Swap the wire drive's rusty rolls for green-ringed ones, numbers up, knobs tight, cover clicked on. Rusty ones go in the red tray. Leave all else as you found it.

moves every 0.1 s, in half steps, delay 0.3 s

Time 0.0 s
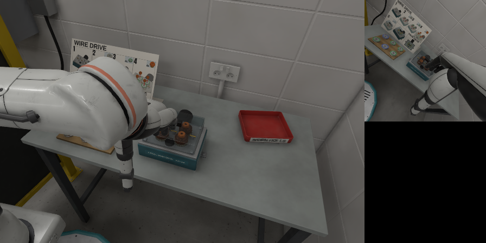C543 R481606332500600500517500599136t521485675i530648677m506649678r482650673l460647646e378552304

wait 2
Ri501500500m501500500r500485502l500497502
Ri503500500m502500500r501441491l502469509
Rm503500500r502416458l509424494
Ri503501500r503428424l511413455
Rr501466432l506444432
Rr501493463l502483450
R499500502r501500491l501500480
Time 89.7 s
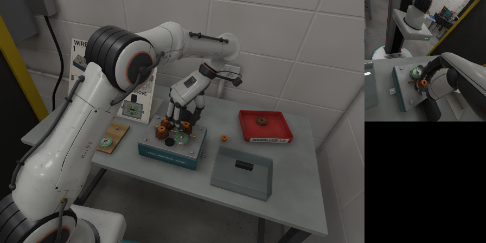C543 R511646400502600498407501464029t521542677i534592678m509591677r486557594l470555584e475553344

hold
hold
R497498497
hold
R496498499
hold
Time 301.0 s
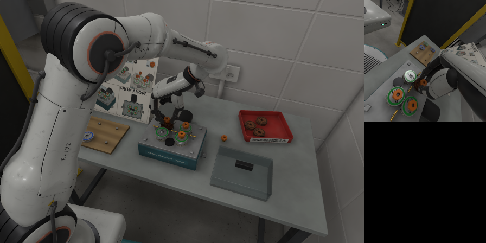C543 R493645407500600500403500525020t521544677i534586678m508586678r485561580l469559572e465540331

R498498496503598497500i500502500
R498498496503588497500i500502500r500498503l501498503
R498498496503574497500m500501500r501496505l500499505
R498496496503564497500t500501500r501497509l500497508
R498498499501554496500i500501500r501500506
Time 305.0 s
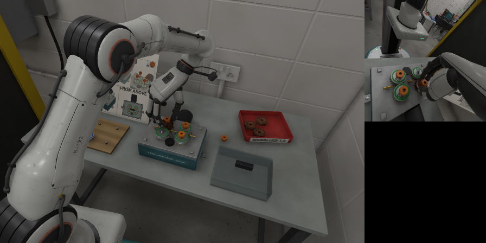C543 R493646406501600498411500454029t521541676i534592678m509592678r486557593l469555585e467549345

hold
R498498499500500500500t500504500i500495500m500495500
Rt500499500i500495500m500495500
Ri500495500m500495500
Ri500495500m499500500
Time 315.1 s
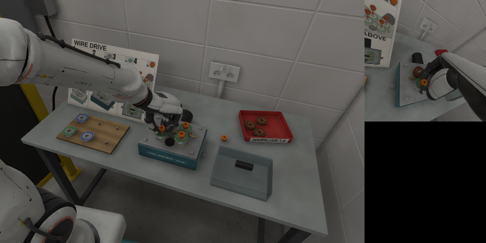C543 R488646394500600500580500560017t520546676i534584678m509585678r486561580l469559572e433526289

R500500500497598500500
R500500500497606500500
R500498500497608500500
R501500498496610502500
R501500498497612503500
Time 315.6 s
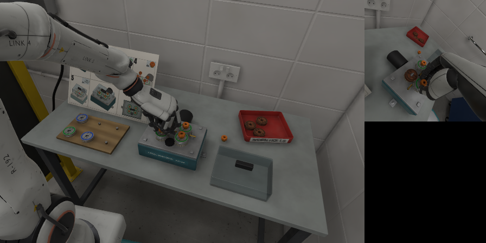C543 R489646394500600502599500485017t522545676i533584678m509584677r486561580l469559572e438527307

R501500498499610502500
R501500498499610502500
R501500498500610503500
R500500497502612504500t500513496m500495498
R500500497502612504500
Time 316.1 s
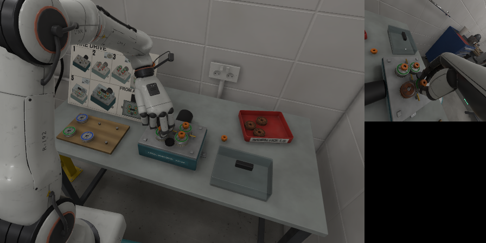C543 R489646394502600501535500406017t522545676i533584678m509584677r486561580l469559572e446536334

R501500498502608504500
R501498498503608503500
R500498497503582503500
R500498497503538503500
hold
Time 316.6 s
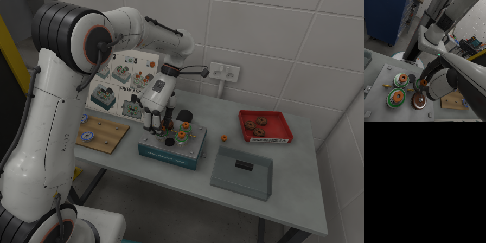C543 R489646394501600499435500424017t521545676i533583678m509584677r486561580l469559572e460543340

R498498499504500501500
hold
hold
R500498500503496500500t501507498i499498499m500497499
R500496500503488500500t500499500i500499500m500499500
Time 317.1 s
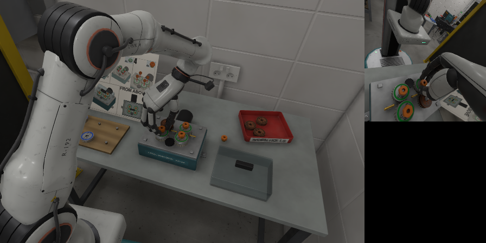C543 R489646394500600498412499453017t520545676i533583677m509584677r486561580l469559572e463542336

R498490499503458500500i500501500m500501500
R500484497502426501500t499498500i500501500m500502500
R500486500500406500500t499499500i500502500m500503500
R500494500498394499500t500498500i500503500m500503500
R500498500498388499500
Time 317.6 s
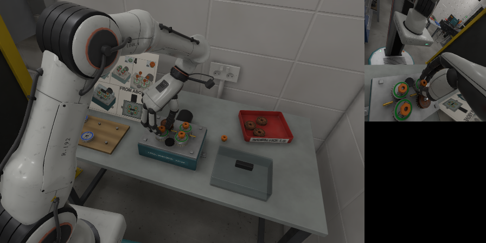C543 R488646394500600500420500440020t520543676i533584678m509585678r486561580l469559572e462542337

R500498500498386499500t501500500i500504500m500504500r500499502l500499502
R500498500498388499500i500504500r500500505l501496504
R500498500498386499500t501501500r500498506l501497507
R500496500500388497500r500497510l501499504
R500496500501388498500i500501500l501500503
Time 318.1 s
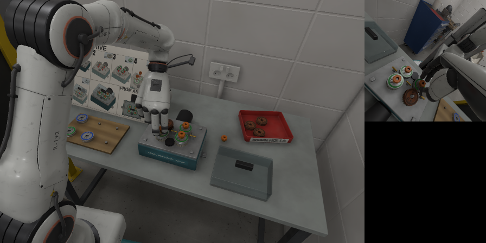C543 R489644394499600501505501400026t520541676i533588678m509589678r486561580l469559573e450539337

R500496497501388498500r500498506l500500502
R500496497501388498500l500500502
R498496499501392498500r500500502l500500502
R498496499502402501500l501500502
R500498497502412501500l500500502
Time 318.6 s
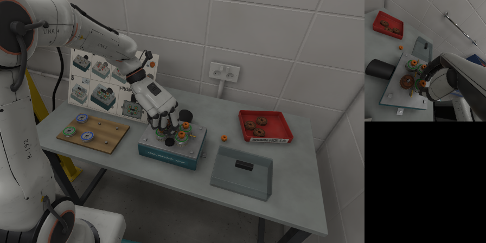C543 R489644394500600500590500456028t521541676i533591678m509591678r486557591l470556579e439529316

R500496497503426500500l500500503
R498496499504434501500
R500498497504442501500l501500502
R500498497504452501500
R501496498503460500500
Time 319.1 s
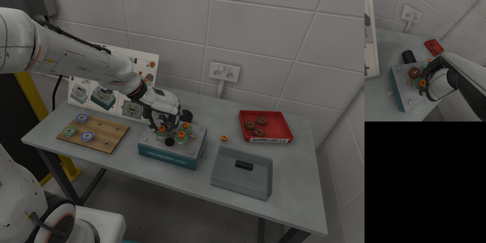C543 R489644394500600498590501543029t521541676i533591678m509591678r486557593l469556583e434526292

R503496500503466500500
R503496500503472500500
R503498500503474500500
R501498498502474501500
R503498500502476501500
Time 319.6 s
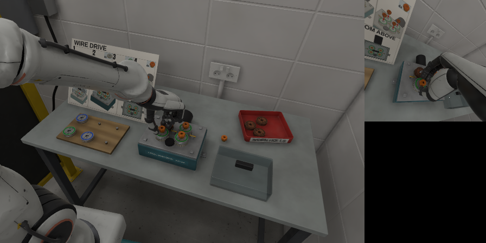C543 R488644394500600499563501578029t521541676i533591678m509591678r486557593l470556584e431526287

R502498501502476501500
R500500500502474501500
R501500498502472501500
R501498498502468501500
R500498500500462500500
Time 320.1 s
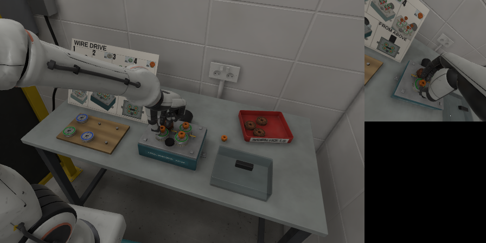C543 R488644394500600499542501591029t521541676i533591678m509591678r486557593l470556584e431526288

R500498500500458500500
R501500498502452501500
R503500500500446503500
R501500498500436503500
R501502498499424502500
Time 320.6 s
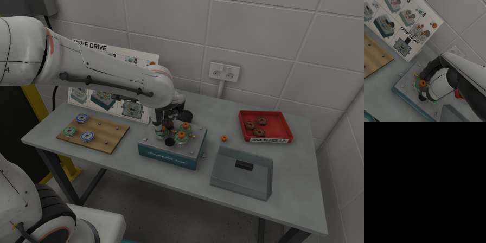C543 R488644394501600499510501600029t521541676i533591678m509591678r486557593l470556584e434526293

R501502498499412502500
R501502498497400503500
R503504497497392503500
R503514497496392502500
R503518497495412503500
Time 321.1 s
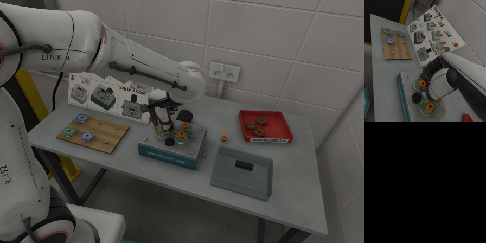C543 R488643394502600501445500584029t521541676i533591678m509591678r486557593l470556584e447528306

R501512498495452503500
hold
hold
hold
hold
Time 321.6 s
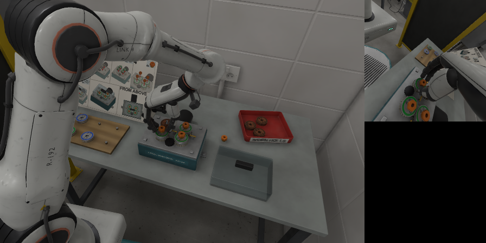C543 R488646394500600502401500517029t521541676i533591678m509591678r486557593l470556584e461536324

Rt500501500i500499500m500498500
Rt500504500i500496500m500495500
hold
Rt500504500i500496500m500495500
Rt500499500i500496500m500495500
Ri500496500m500499500
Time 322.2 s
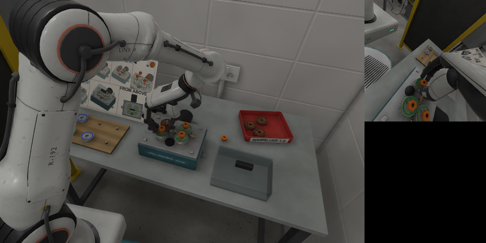C543 R489646394500600500401500517026t521542676i533590678m509589678r486557593l470556584e462536325

Ri500495500
Rt501502500i500500499m500498499
Rt501508499i500498499m500495499r500500498l500500499
Rt501509498i499498499m500495498r500500496l500500496
R500498497500502500500t501509498i499496499m500495498l501500496
R500500497500536500500t501509498m500494498r500500496l501501496
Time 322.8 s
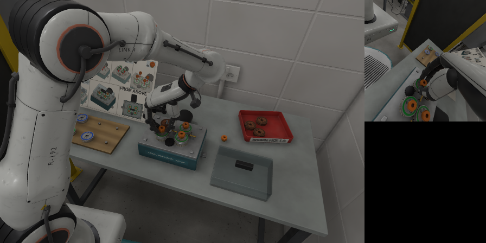C543 R488646394500600500401500517021t521542677i534584678m509586678r486557593l470556584e462536325

R498500499501580498500i499496499m500494498r500500496l501501496
R500498497501604498500t501510498i499495499r500500496
R500498497501610498500t501511497m499494497r499501496l500501497
R500498497503604497500t501513496i499494498m499493497r499501496l500501497
R498498496503596497500r499501496l500501497
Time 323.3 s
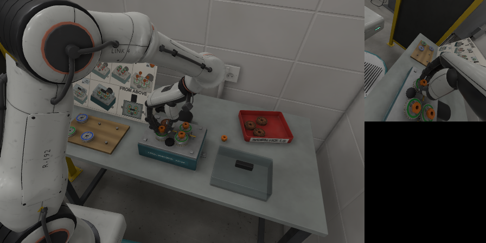C543 R489646394500600499410500545019t521544677i533585678m509584678r486557588l470557579e459533319

R497498497503586497500r500501496l500501497
R498498499503570497500l500501497
R500498497501560496500
R500498497501552496500r500502499
R498498499501544496500
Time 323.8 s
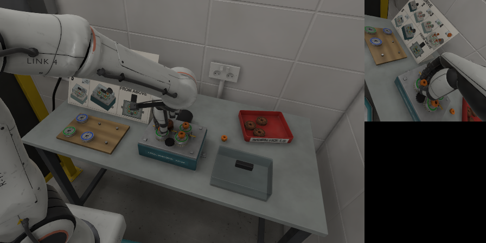C543 R488646394499600499483501599018t521545676i533584678m508584678r486558582l469558574e441527300

R498498499500536497500
R500498497500532497500r499501499
R500498497500528497500
R498498499500524497500
R498498499500522500500
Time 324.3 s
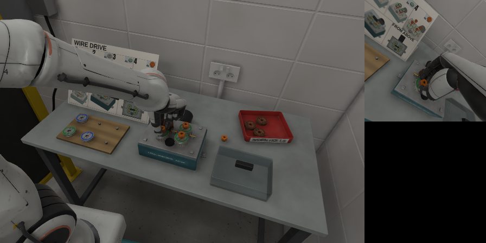C543 R488646394499600500530501595018t521545676i533584678m508584678r486560580l469559572e433526291

R500498497500522500500
R500498497498522499500
R498498499498524499500
R498498499498526499500
R500498497498530499500
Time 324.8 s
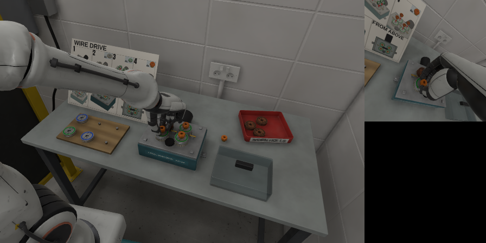C543 R488646394499600500553500585018t521546676i533585678m508584678r485561579l469559572e432526288

R500498497498534499500
R498498499498542499500
R500498500498554499500t500511497m500492497
R500498500498562499500
R500498500498572499500
